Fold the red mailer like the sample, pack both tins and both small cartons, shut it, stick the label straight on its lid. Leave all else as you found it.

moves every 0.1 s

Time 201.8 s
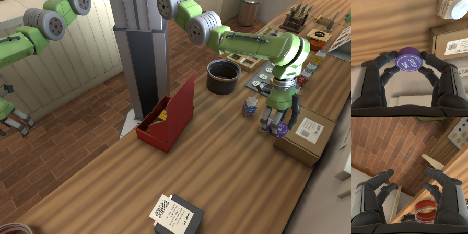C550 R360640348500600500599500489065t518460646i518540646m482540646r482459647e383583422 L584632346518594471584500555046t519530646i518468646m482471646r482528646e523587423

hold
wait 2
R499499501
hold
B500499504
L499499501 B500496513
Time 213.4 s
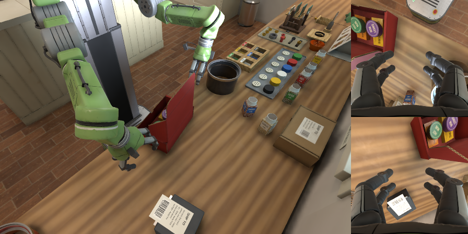C550 R472638326520594528575467557068t518458646i518542646m482542646r482458647e421574375 L522647429481595476528529592068t519542646i518458646m482458647r482542646e471590489

R514496505515507490500 L512486488487489507500
R513496505515507490500 L512486488487489507500
R515494506514506490500 L512486487487489507500
R520487515511505492500 L511486487487489506500
R526479526507503495500 L509484485487489506500
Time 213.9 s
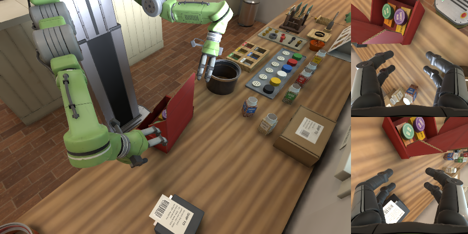C550 R479636329537581546573444539068t518458646i518542646m482542646r482458647e421571369 L528640422477585453507549587068t519542646i518458646m482458647r482542646e475589488

R528478538504502497500 L503478477490491505500
R524482543 L495474467493495503500
R514489530 L484476460497498501500
L477482461
L482490474
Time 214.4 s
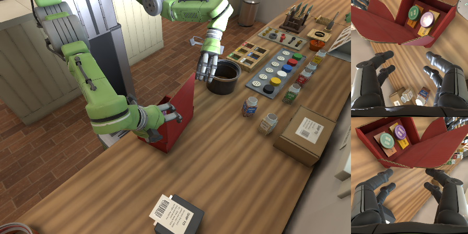C550 R491627345541577548572440534068t518458646i518542646m482542646r482458647e422571378 L525628404478578441494560580068t519542646i518458646m482458647r482542646e476587485

L492497490499500500500
hold
hold
hold
L500499502
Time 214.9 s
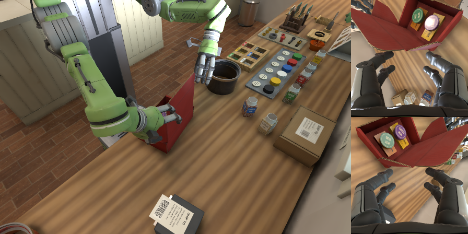C550 R490628344541577549572439534068t518458646i518542646m482542646r482458647e422571378 L523628401478577440494560580068t519542646i518458646m482458647r482542646e475587485

R499500502
R498500502 L500499501
hold
hold
hold
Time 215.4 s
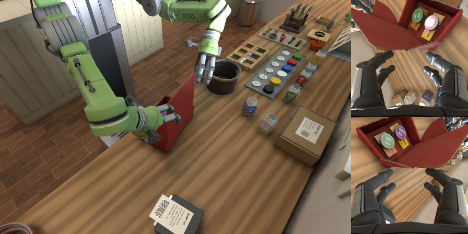C550 R490628344541577549572439534068t518458646i518542646m482542646r482458647e422571379 L523628401478577440494560580068t519542646i518458646m482458647r482542646e475587485

R492506509 L488507505
R485514517 L477514507
R482520523 L471519507
R484520523 L473520504
R489522525 L474522498
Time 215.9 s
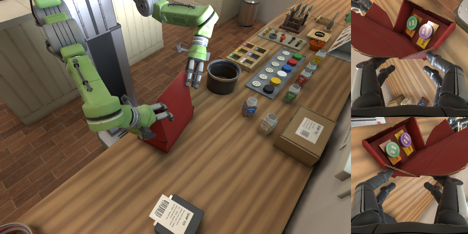C550 R483636353542577548572439534069t518458646i518542646m482542646r482458647e417577386 L512636403478577440494560580068t519542646i518458646m482458647r482542646e468590490

R495522525 L476523493
R497526521t500501501 L480526494
R495529516i500499500 L484529498
R493531511 L488531502t499500500
R492530507499499501500 L491530504502500500500
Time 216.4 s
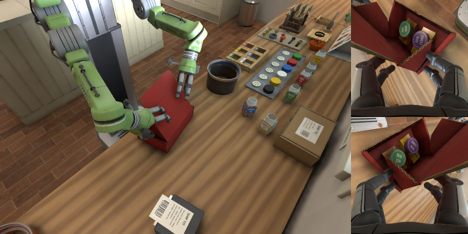C550 R481650362541577549572440534069t518458647i518543646m482542646r482458647e413584394 L504650401478577440494560580070t518542646i518457646m482458647r482542646e463595493

R492523504495498507500t501501500 L493523505508501499500
R494513503491497512500 L494514504514503498500i500502500
R495506502488496514500i500498501 L496506504517504497500
R495505503487496514500i500497501 L495505505519504496500t501499501
R495504503487497514500 L496504505519503496500t501499500i500504501
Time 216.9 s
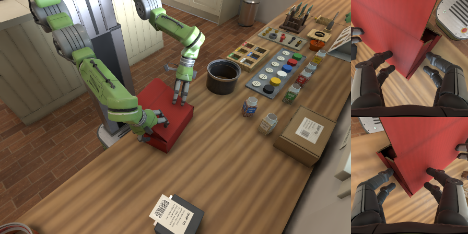C550 R477657362523589538579460546069t519459647i518544647m482542646r482458647e415586397 L501657404479589461500540592071t518542647i518456646m482458647r482542646e467594489

R495504503488497514500t499500499i500496500 L496504503518503496500
R497503502492498509500 L498502502512502497500
Li500505500
Rt500499500i500496500 L499500501
Ri500496500
R499496501499499500500 Le501495499
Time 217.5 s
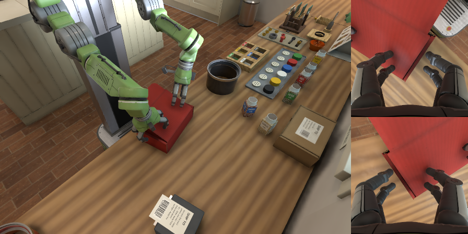C550 R476658362511595528582476552069t518458646i518543647m482542646r482458647e416586400 L500658405481596477504524597068t519542646i518458647m482458647r482542646e469592483

R500481503496497502500i500496500
R501466508494493503500i500498500
R497467521492489503500i500501500e493493519
R491475532492485503500i500502500
R487482539492483503500 Li500502499
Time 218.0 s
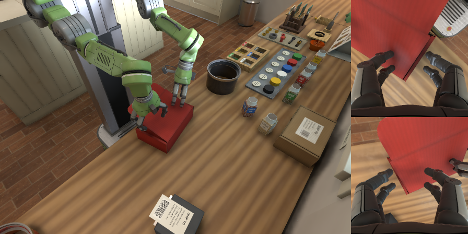C550 R474646369503598518574485566066t518458646i518540647m482542646r482458647e413582408 L500658405481596477504524597067t519542646i518459647m482458647r482542646e469590483

R488483539493482503500i500502500
R487483540493482504500
R486484541493483503500
R483491545494488502500
R479499546496493501500
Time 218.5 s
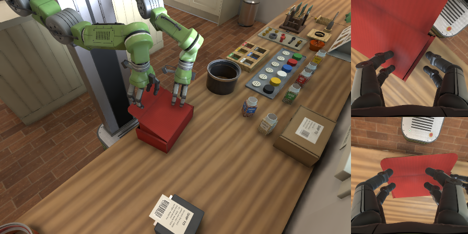C550 R467638390496600504553499585068t518458646i518542647m482542646r482458647e401584421 L500658405481596477504524597067t519542646i518459646m482458647r482542646e469590483

R480509534499496500500 Li500502501
R485516519 L501498499500501499500
R492513508 L510491490501504496500
R497506503 L520484479501509493500
L525486471500513491500i500499500
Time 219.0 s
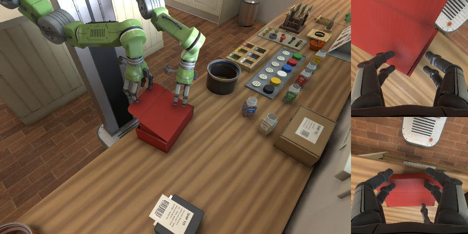C550 R461643400496600503550500587068t518458646i518542647m482542646r482458647e392586425 L504655401484597479511523597065t519542646i518460647m482458647r482542646e472589478

L524494469500516491500i500498500
L521498468500517491500
L520500469499517491500
L519506471499516492500i500499500
L516515475499515493500
